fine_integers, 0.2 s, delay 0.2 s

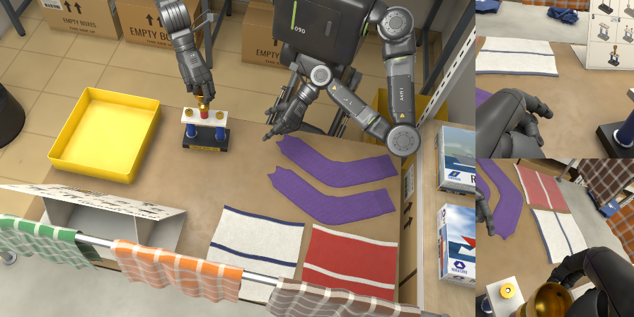R 433 -182 247, 1 0 -100, 50 87 0, 43, tips 15 16 125, 24 74 125, 6 73 126, -10 43 56, -22 42 51. L 338 -9 97, 29 -65 -70, -92 -40 -1, 62, tips 15 5 125, 15 -99 125, 6 -44 74, -10 -41 66, -22 -39 60. Base. Camera 1099 304 1173, -47 -26 -84, -50 87 1
43287,-18159,24673,8108,30271,-21,4315,1503,1571,12453,2353,7432,12540,557,7341,12555,-1011,4269,5600,-2204,4157,5079,33804,-916,9665,21395,-14121,9021,6158,1467,533,12450,1502,-9880,12532,640,-4370,7403,-1009,-4058,6557,-2171,-3905,5984,0,0,0

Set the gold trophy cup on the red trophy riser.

43188,-18158,24099,8111,30272,-26,2840,1744,4980,11534,2183,5687,12136,539,5642,12013,-1057,4219,5657,-2157,4163,5108,33791,-925,9668,21392,-14116,9023,6164,1475,521,12454,1497,-9885,12529,641,-4371,7414,-1016,-4057,6537,-2149,-3908,5997,-1,-1,0
